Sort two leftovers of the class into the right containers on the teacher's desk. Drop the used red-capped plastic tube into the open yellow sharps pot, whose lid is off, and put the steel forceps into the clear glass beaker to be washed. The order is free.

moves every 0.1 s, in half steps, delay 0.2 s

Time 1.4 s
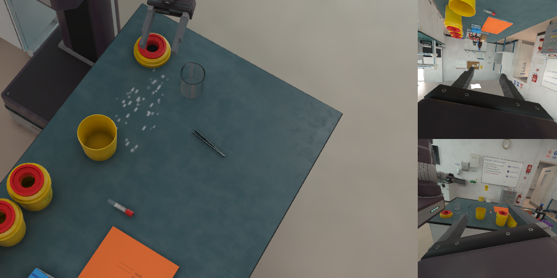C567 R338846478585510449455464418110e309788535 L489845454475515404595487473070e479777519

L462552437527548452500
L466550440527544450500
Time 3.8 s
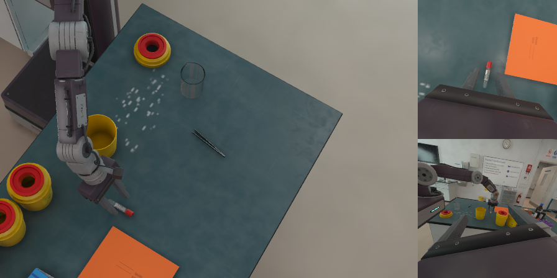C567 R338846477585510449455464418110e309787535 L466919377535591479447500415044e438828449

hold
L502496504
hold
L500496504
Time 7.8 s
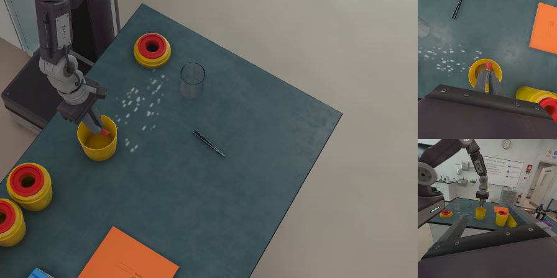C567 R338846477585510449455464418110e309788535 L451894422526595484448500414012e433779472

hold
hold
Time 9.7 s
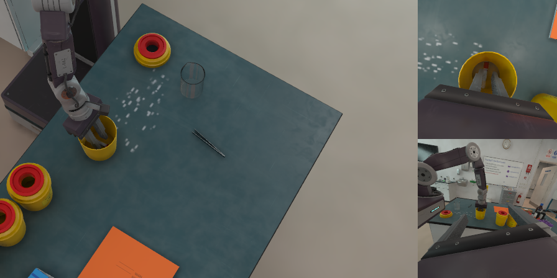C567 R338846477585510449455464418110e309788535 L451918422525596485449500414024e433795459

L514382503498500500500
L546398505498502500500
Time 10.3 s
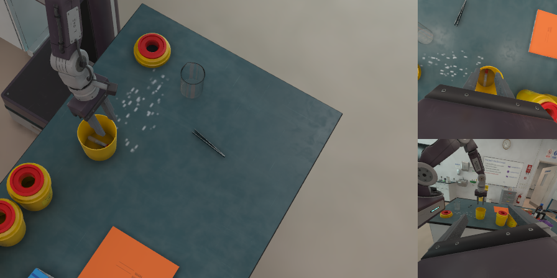C567 R338846478585510449455464418110e309788535 L460890422525595482447498415042e438777475

L630504504500510498500
L630504504498512498500
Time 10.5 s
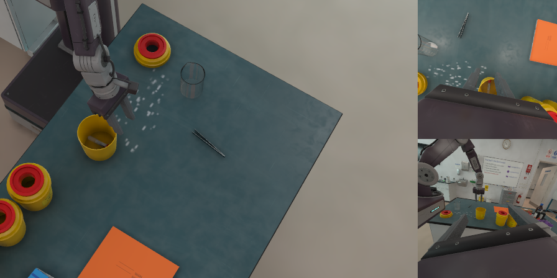C567 R338846477585510449455464418110e309788535 L472889422524595482445498416042e445777476

L630504504498514496500
L630506502498514494500
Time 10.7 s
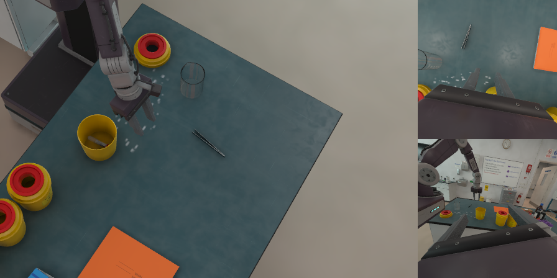C567 R338846477585510449455464418110e309788535 L482889422523596482443499418042e452779476

L628510502496516494500
L622526500496518494500
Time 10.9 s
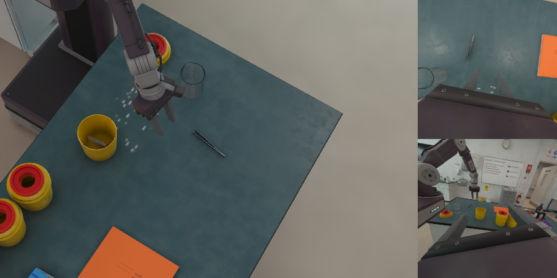C567 R338846477585510449455464418110e309788535 L496890422523595480439498421042e460782476

L614546497498518494500
L593574492498518494500
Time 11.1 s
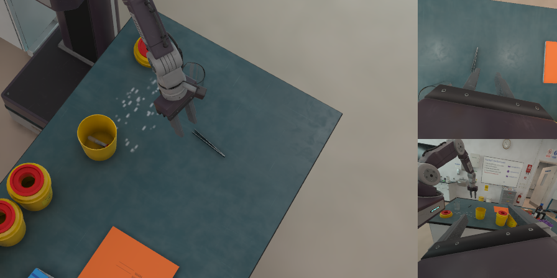C567 R338846477585510449455464418110e309788535 L509891422523595479435499424042e467786477

L569594488498518496500
L541592489498512496500
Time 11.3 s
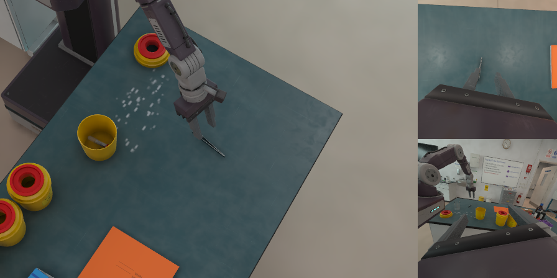C567 R338846477585510449455464418110e309788535 L525896422522595476428499430042e475794476

L521580491498506498500
L509564493
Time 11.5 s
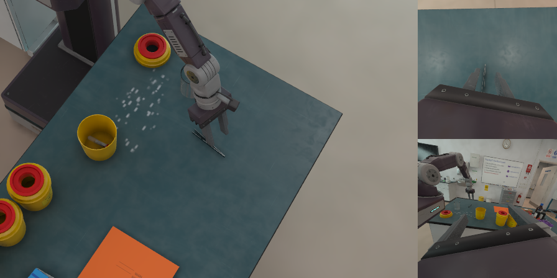C567 R338846477585510449455464418110e309788535 L533906421521594475424500435042e481804474

L504552494
L500530496
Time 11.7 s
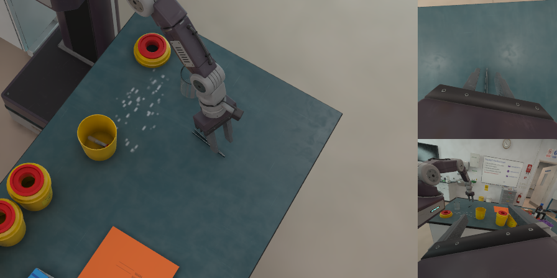C567 R338846477585510449455464418110e309788535 L535913420521594474422500437042e484813473

L500510500
hold
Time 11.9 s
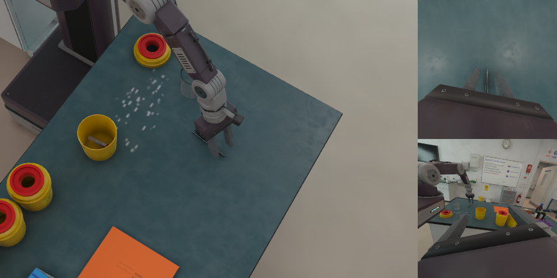C567 R338846477585510449455464418110e309788535 L536921419521594474422500437042e485818472

hold
L498498502
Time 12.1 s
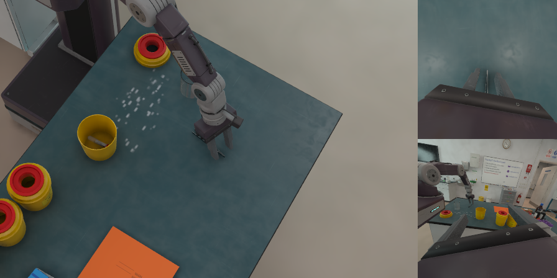C567 R338846477585510449455464418110e309788535 L536922418521594473422500437042e485819472

hold
hold
L498498502
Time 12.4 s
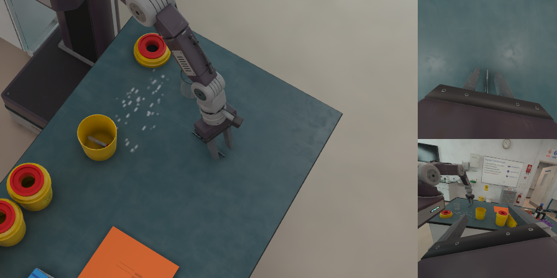C567 R338846477585510449455464418110e309788535 L536922418521594473422500437042e485819472

hold
L498498500
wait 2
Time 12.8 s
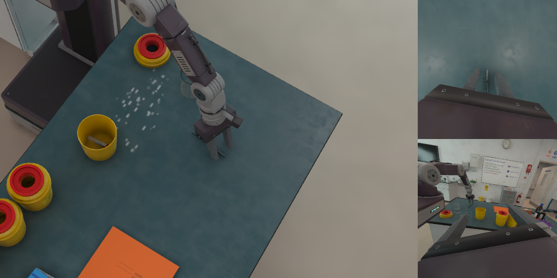C567 R338846477585510449455464418110e309788535 L536922418521594473422500437042e485819472

hold
L498510500500500500488
L498520498
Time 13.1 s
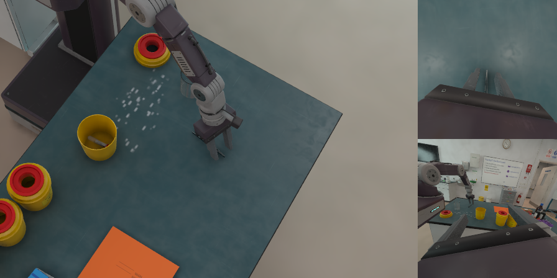C567 R338846477585510449455464418110e309788535 L536922418521594473422500437042e485820471

L500518498
L502508498
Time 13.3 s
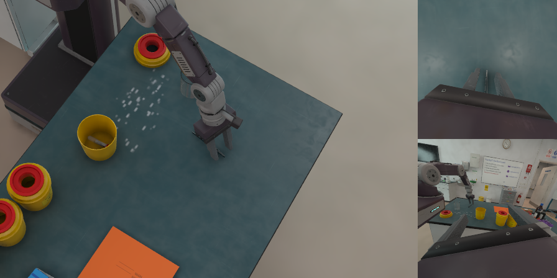C567 R338846477585510449455464418110e309788535 L536923418521594473422500437042e485820471

hold
hold
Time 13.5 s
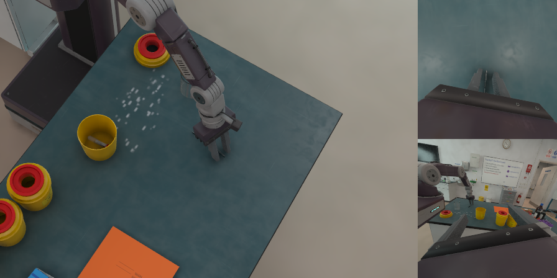C567 R338846477585510449455464418110e309788535 L536926417521594474422500437030e485823471

L498496502500500498471
hold
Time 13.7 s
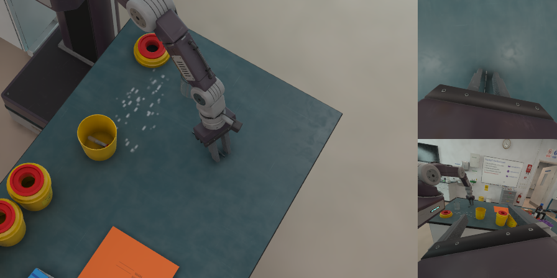C567 R338846477585510449455464418110e309788535 L536926417521594474422500437030e485824471

hold
hold
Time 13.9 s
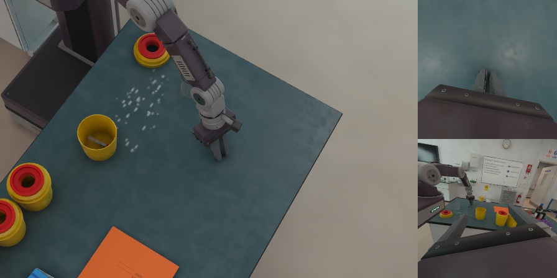C567 R338846477585510449455464418110e309788535 L536926417522594474422500437002e485823471

hold
hold
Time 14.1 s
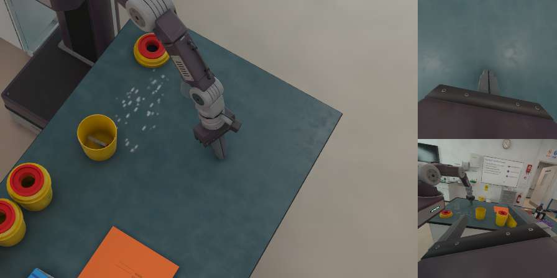C567 R338846477585510449455464418110e309788535 L536926417522594474422501437001e485823471

hold
hold
L500496504
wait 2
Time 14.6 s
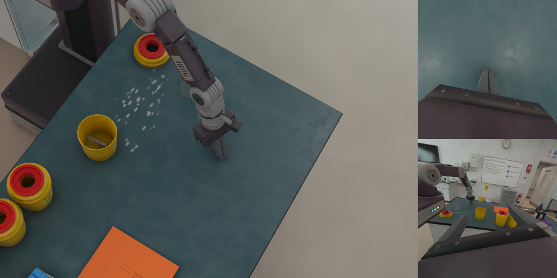C567 R338846477585510449455464418110e309788535 L536926417522594474422501437001e485823471

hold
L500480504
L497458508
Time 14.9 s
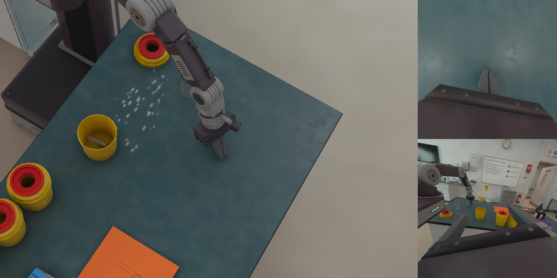C567 R338846477585510449455464418110e309788535 L536926417522594474422501437001e485823471

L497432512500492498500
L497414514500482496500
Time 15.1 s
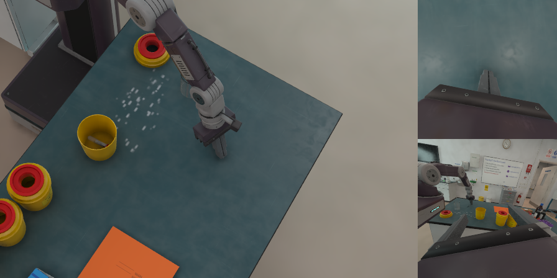C567 R338846477585510449455464418110e309788535 L536925417522594474422501437001e484822471

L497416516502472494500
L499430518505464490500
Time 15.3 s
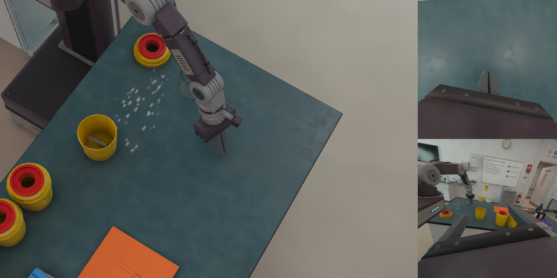C567 R338846477585510449455464418110e309788535 L536918418523594474423501436004e484815472

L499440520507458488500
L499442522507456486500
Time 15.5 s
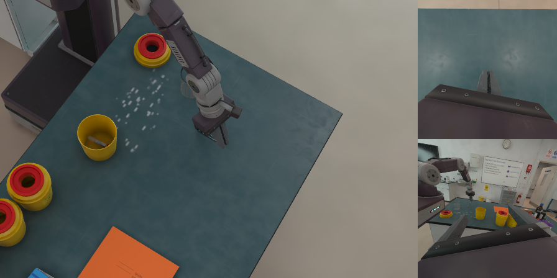C567 R338846477585510449455464418110e309788535 L536909420528593477430503429004e481807472

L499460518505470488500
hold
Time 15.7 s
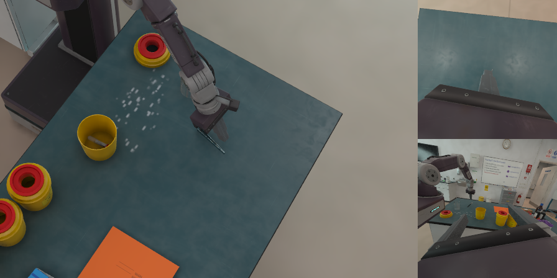C567 R338846477585510449455464418110e309788535 L536903422534592483441507419000e477803472

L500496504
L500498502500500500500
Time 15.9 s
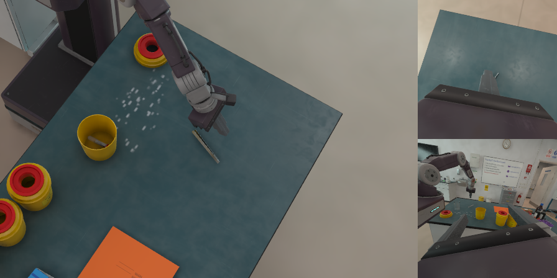C567 R338846477585510449455464418110e309788535 L536898424540591489452511413000e475800471

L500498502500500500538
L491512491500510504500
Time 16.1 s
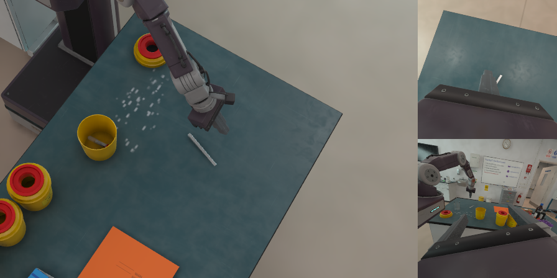C567 R338846477585510449455464418110e309788535 L536898424541591490453511412000e474800471

L479534477499524510500
L474550464497536514500
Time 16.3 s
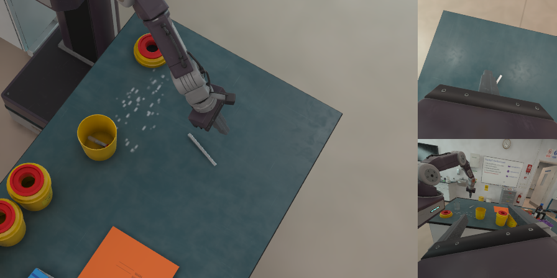C567 R338846477585510449455464418110e309788535 L536898424541591490453511412000e474800471

L473556460493544516500
L478558465493540514500
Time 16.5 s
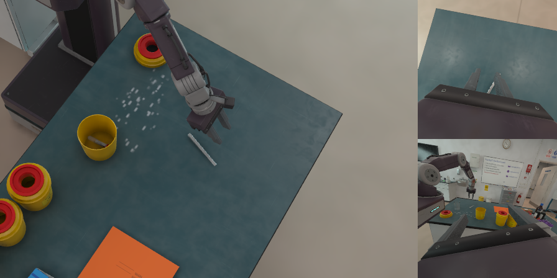C567 R338846477585510449455464418110e309788535 L534902421537592487446510416038e475802470

L486558473493528508500
L493556482494516504500
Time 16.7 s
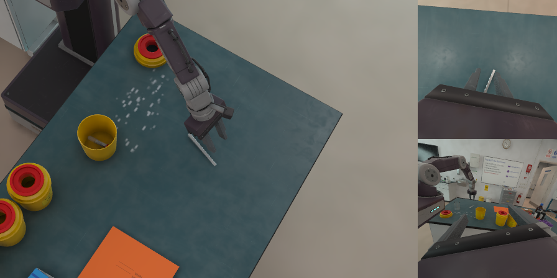C567 R338846477585510449455464418110e309788535 L531908417529594481433505426038e477807470

L499552490496508502500
L502536496
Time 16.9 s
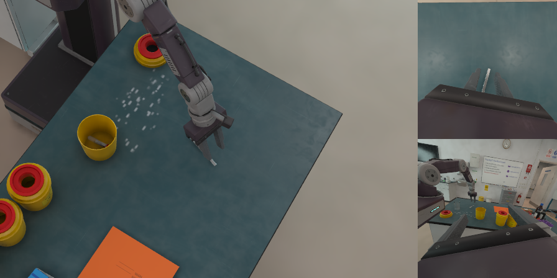C567 R338846477585510449455464418110e309788535 L529914414523594476425501433038e479812469

L502516500
hold
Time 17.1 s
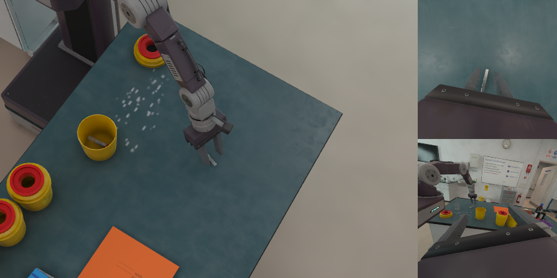C567 R338846477585510449455464418110e309788535 L529920412522594474423500436038e480817468

hold
L500500502500500500488
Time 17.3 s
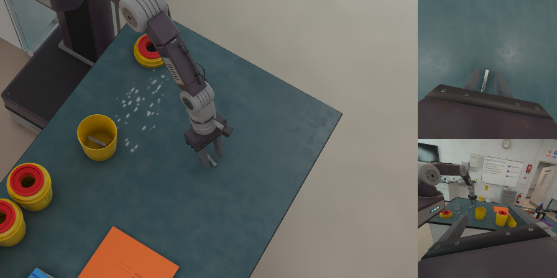C567 R338846477585510449455464418110e309788535 L530923412522594474423500436038e481820468

L500510500
L500522500
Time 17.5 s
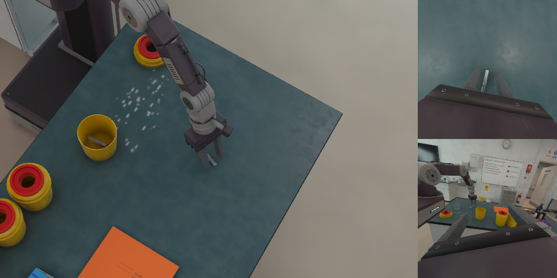C567 R338846477585510449455464418110e309788535 L530923412522594474423500436038e481820468

L502518498
L500508500
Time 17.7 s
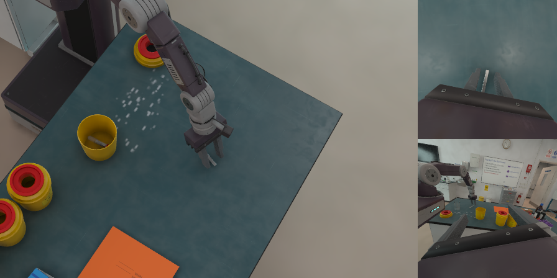C567 R338846477585510449455464418110e309788535 L530923412522594474423500436038e481821468

L500500502
hold
